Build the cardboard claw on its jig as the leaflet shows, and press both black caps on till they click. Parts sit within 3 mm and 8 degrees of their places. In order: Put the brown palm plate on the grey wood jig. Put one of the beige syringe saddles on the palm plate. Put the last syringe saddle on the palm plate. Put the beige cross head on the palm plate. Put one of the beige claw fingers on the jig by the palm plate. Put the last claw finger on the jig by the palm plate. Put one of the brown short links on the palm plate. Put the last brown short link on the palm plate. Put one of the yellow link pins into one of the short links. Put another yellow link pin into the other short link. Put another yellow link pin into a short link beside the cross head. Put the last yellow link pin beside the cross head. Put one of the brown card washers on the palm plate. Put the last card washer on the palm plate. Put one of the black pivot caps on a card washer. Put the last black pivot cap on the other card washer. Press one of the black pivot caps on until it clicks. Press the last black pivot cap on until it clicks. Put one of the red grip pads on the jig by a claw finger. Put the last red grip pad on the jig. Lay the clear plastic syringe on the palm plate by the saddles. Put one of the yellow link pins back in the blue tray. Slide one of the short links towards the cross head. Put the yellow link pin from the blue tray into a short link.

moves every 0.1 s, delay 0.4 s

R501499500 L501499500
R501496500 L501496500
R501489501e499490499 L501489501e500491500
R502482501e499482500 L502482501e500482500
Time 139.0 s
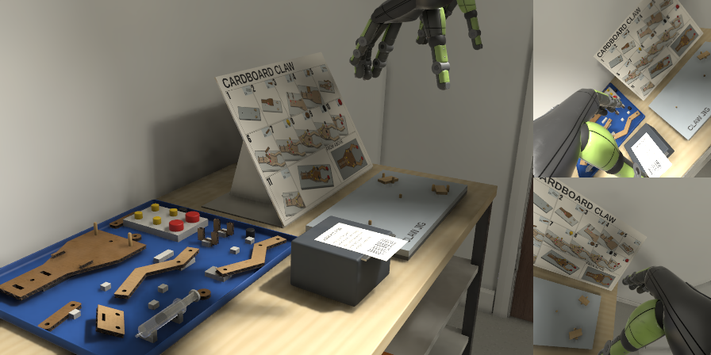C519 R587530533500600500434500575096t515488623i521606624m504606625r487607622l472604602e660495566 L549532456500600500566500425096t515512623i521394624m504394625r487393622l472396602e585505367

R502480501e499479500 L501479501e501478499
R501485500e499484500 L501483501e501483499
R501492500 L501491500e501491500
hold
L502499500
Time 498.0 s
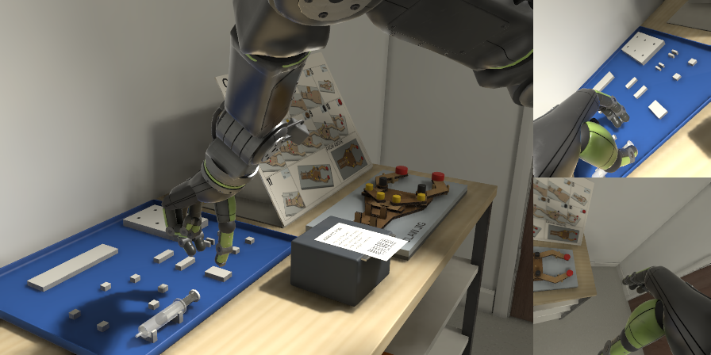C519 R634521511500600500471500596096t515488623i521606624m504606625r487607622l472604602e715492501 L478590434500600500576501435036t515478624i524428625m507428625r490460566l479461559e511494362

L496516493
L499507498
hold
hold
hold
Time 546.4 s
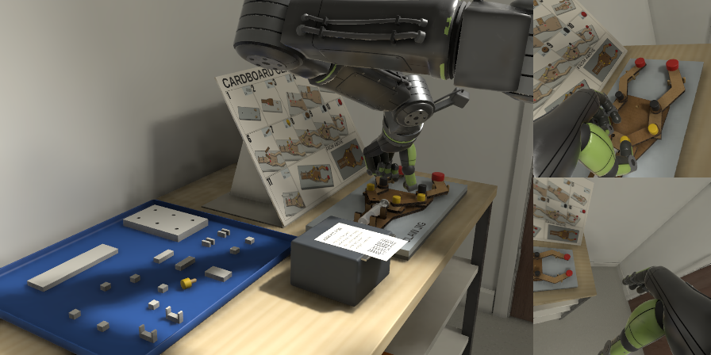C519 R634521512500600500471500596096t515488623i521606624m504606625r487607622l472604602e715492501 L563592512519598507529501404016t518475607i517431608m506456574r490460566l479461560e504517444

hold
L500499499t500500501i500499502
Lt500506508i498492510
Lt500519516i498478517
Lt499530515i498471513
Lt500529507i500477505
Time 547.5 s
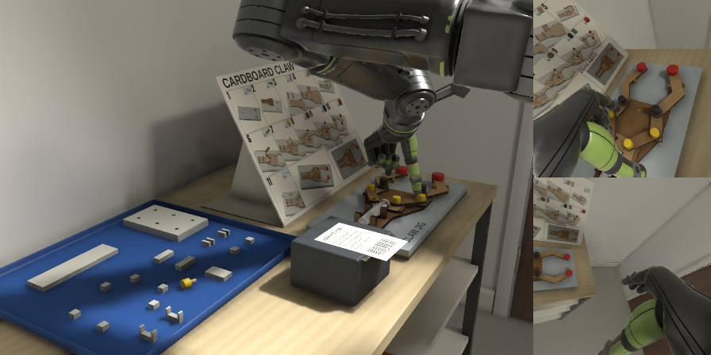C519 R634521512500600500471500596096t515488623i521606624m504606625r487607622l472604602e715491501 L563589513519598506529500404065t517507624i515399625m506456574r490460566l479461560e503514444

L491499495t500484502i500511502
L479499489t500484501
L469499484t500487501i500513501
L462499481t500491500i500511500e485498459
L457500479501499500500t500488500i500510500e485502451
L454500478t500489500i500510500e488506447
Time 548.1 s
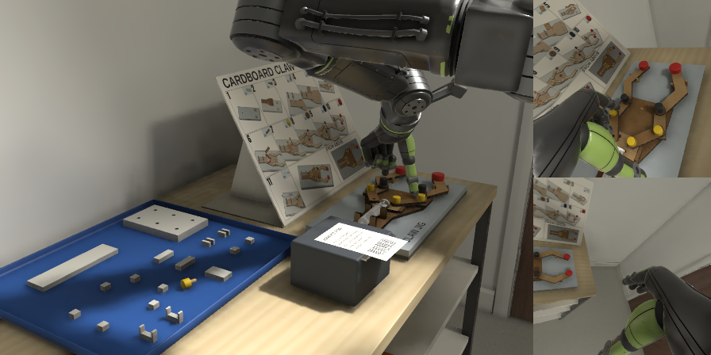C519 R635521512500600500471500596096t515488623i521606624m504606625r487607622l472604602e715491501 L560589511519598506529500404060t515503625i515401625m506456574r490460566l479461560e503514442

L452500477t500491500i500511500e493507447
L452499477t500491500i500511500e496508448
L453499476t500492500i500512500
L454499474500499499500t500491500i500506500
L456500472502497496500t500496500i500506500
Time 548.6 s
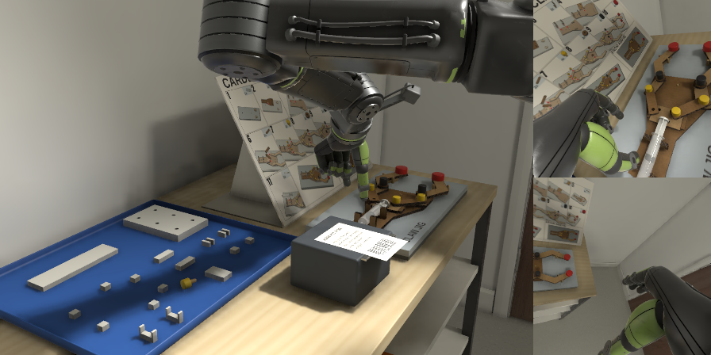C519 R634521512500600500471500596096t515488623i521606624m504606625r487607622l472604602e715491501 L537590501520598507530501405033t515485625i515418626m506456574r490460566l479461560e494515418

L458499471503495493500t500500499i500503499
L461499470503493492500t500495498i500508498m500500499l500500499
L463499470504493491500t500499500i500501500m499500500l501500500
L465500468504493490500t500495499i500504499m500500499l500500499e514508467
L466500467505492490500t501492498i501507498m500500497r500500497l500500498e515511469
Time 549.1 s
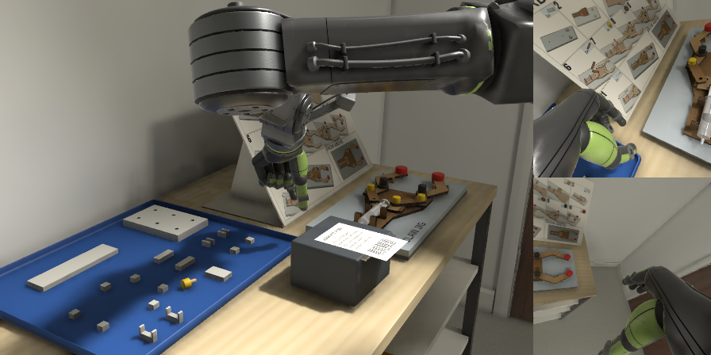C519 R634521512500600500471500596096t515488623i521606624m504606625r487607622l472604602e715492501 L511590486525596509533501406016t515475625i515432626m506456574r490460566l479461560e495519390

L468500466505492491500t500500501i500499500m500500501r500500501l500500501e516512471
L469500465505493491500t499503501i499496501r500500501l500500501e516515475
L470500464505493490500m500500502e516519479
L470501464506493491500t500502500
L470502465506493491500
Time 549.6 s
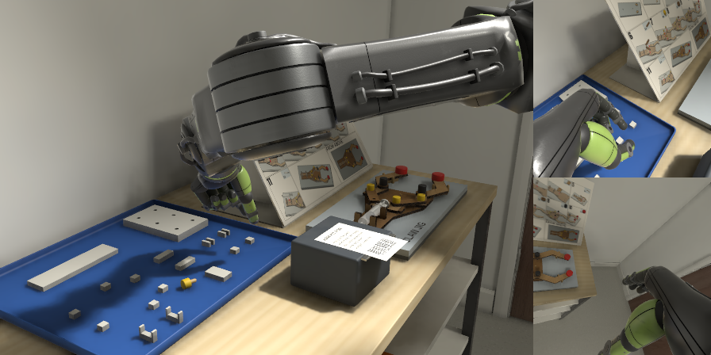C519 R634521511500600500471500596096t515488623i521606624m504606625r487607622l472604602e715492501 L491591470540589522546501411005t516468623i516440624m506457572r490460564l479461558e502524370

L471504465505493491500e511522493
L472510467505494493500
L476516471504495495500
L486521482502497497500
L496523493e500516508
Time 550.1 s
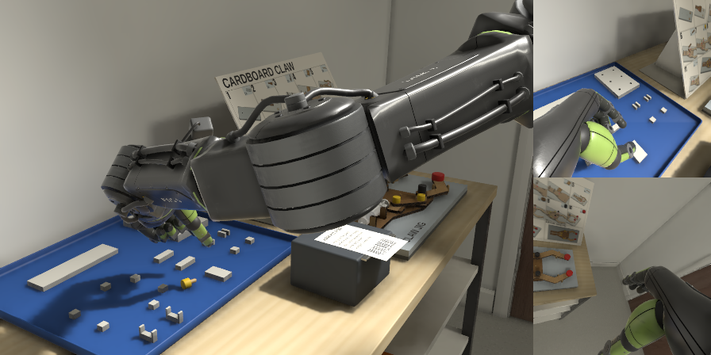C519 R634521511500600500471500596096t515488623i521606624m504606625r487607622l472604602e715492501 L474591451552577537558501418012t515473624i515434625m506457574r490460566l478461560e510534359

L500515499e502512505
Le501505502
hold
hold
hold
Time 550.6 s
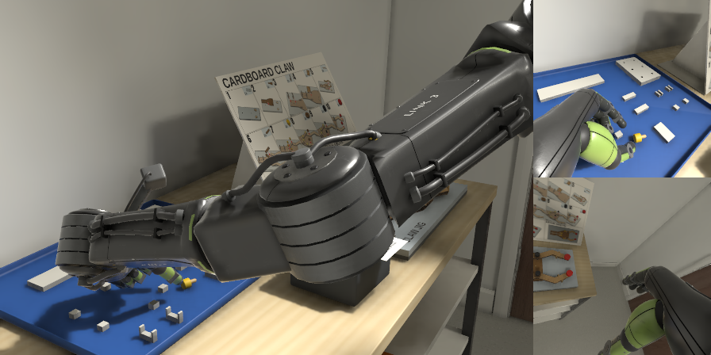C519 R634521511500600500471500596096t515488623i521606624m504606625r487607622l472604602e715492501 L466602441555570545562501422012t515473624i515434625m506457574r490460566l478461560e513544361

hold
L502498501
hold
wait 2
L506504504500501499500e502509503
L511510508501502499500e505516504
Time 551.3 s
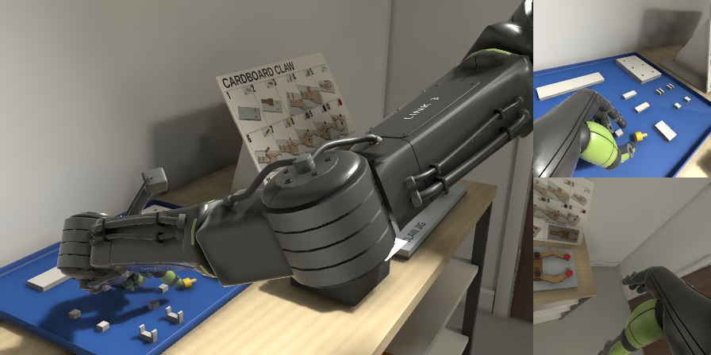C519 R634521511500600500471500596096t515488623i521606624m504606625r487607622l472604602e715492501 L466602441555571544562501422012t515473624i515434625m506457574r490460566l478461560e513545361

L511509508e504513503
L508506505
L505503503500500500500
L503501502
L502500501
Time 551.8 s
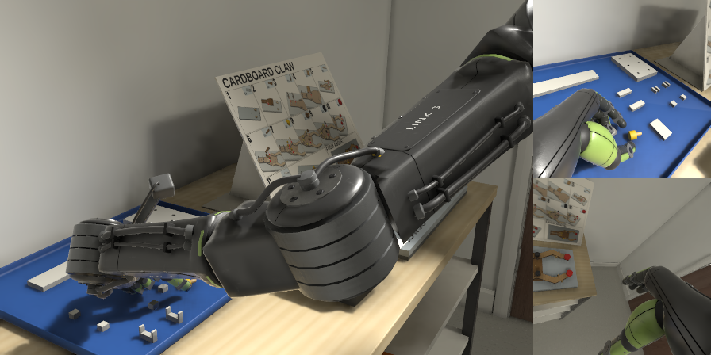C519 R634521511500600500471500596096t515488623i521606624m504606625r487607622l472604602e715492501 L469605443556570544561500421012t515473624i515434625m506457574r490460566l478461560e514549362

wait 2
Lt500495500i500503500
hold
Li500504500
Lt499496500i500504500
Lt499496500i500504500
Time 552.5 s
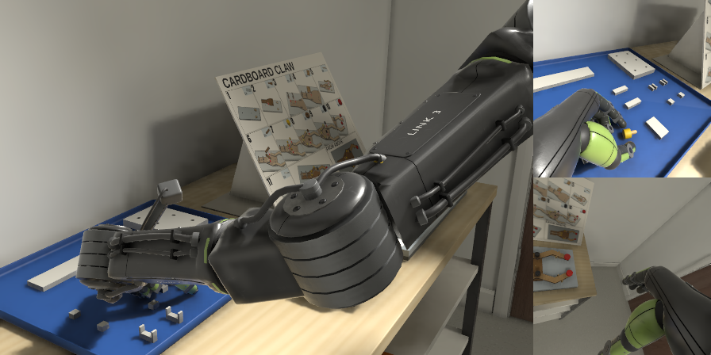C519 R634521511500600500471500596096t515488623i521606624m504606625r487607622l472604602e715492501 L471607445557570544561500421012t515473624i515434625m506457574r490460566l478461560e515551362

Lt499496500i500504500
Lt499495500i500504500
Lt500496499i501503499
Lt500492497i501507497m500500497r500500498l501500498
Lt500491496i501507497r500500497
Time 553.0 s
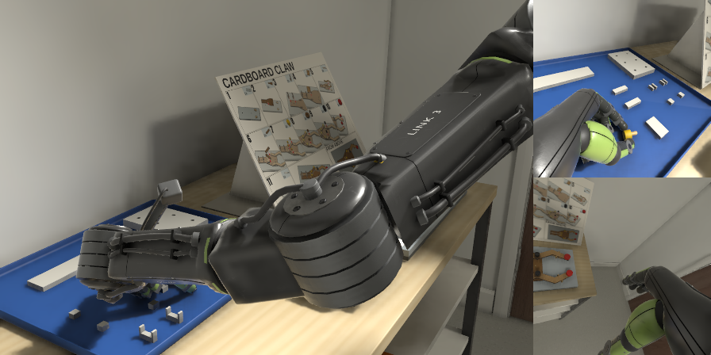C519 R634521511500600500471500596096t515488623i521606624m504606625r487607622l472604602e715492501 L471607445557570544561500421004t516467625i515439625m506457574r490460566l478461560e515551362

L501498501t500495498i501504499m500500497l501500497
L501496501t500496499i500502500m500500497r500500497
L501493500i500503499m500500497r500500497l500500498
L501491500m500500497r500499498l500499498
L501489500
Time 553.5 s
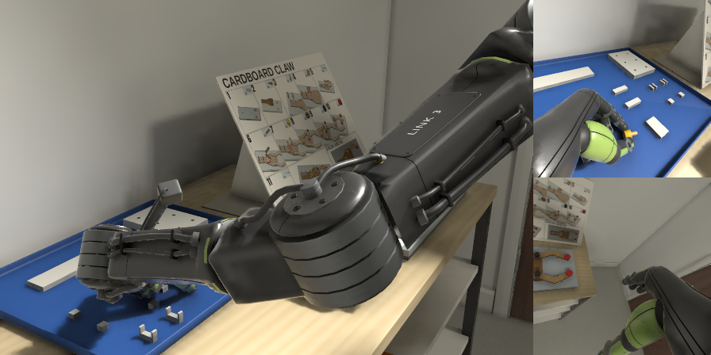C519 R634521511500600500471500596096t515488623i521606624m504606625r487607622l472604602e715492501 L471607445557570544561500421002t516466624i516441625m506456572r490460564l479461558e515551362

L501487500
L501489500
L501494500
L501497501
hold
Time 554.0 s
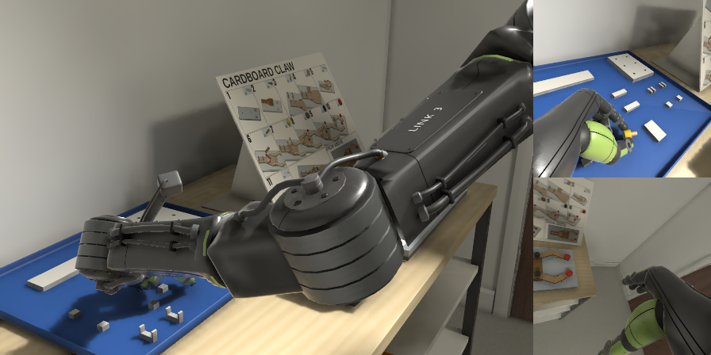C519 R634521511500600500471500596096t515488623i521606624m504606625r487607622l472604602e715492501 L471603445557570544561500421003t515466624i516441625m507456568r490459561l479460555e515549361

hold
L501487500
L502476502500501501500
L507475509498504503500
L512479516496507506500t501495499i501504499r500499499
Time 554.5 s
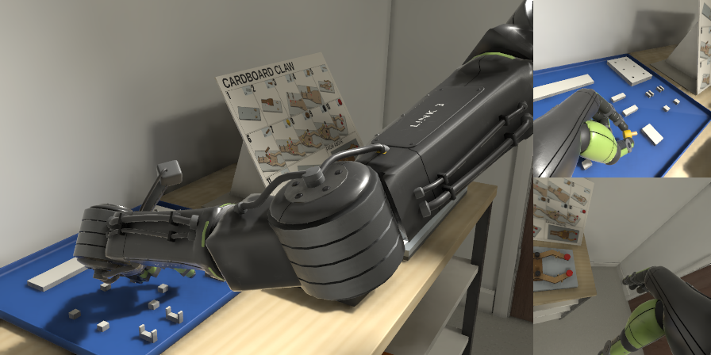C519 R634521511500600500471500596096t515488623i521606624m504606625r487607622l472604602e715492501 L471601445557570544561500421003t515466624i516441625m507456568r490459561l479460555e515548360

L514485519495508507500t501496499i500503499
L514491519495508508500
L514495519496509508500
L513495518496509508500
L514496518496508508500
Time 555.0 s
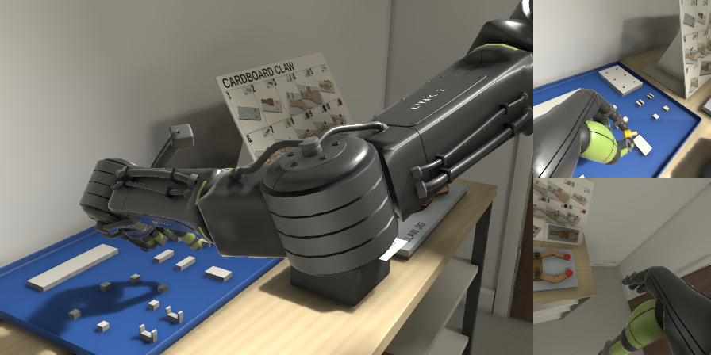C519 R634521511500600500471500596096t515488623i521606624m504606625r487607622l472604602e715492501 L474590449555575537555501417003t515466624i516441625m507456568r490459560l479460555e513542359

L514496519497508509500
L514497518497509509500
L514497518497509509500
L514497518497508509500
L515497517497508509500e490483513
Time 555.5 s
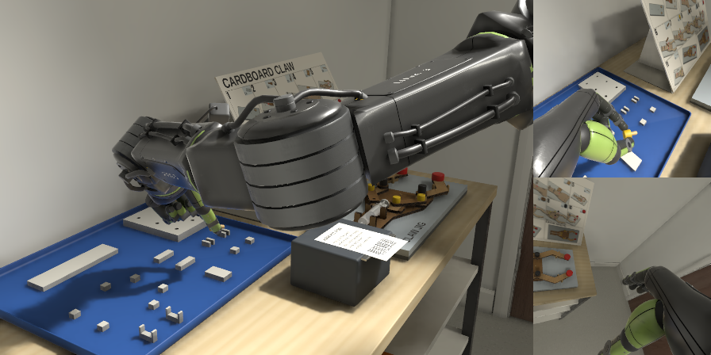C519 R634521511500600500471500596096t515488623i521606624m504606625r487607622l472604602e715492501 L481589459547586522541501409003t516466624i516440625m507456568r490458560l479460555e508535363

L515498517498508509500e490482514
L516499517498509509500e491486515
L516498517498509509500
L516498517499508509500
L516498516499508509500
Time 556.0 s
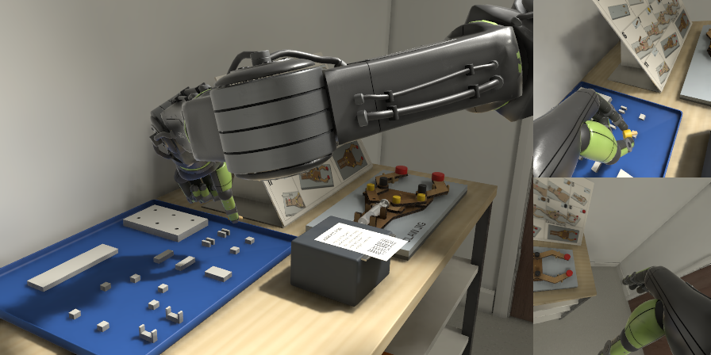C519 R634521511500600500471500596096t515488623i521606624m504606625r487607622l472604602e715492501 L488588468533594510525501403003t516466624i516440625m507456568r490458560l479460555e502528370

L516498516499508510500
L517498515500509510500
L517498514500509509500
L517498514500508509500
L518498514501508509500
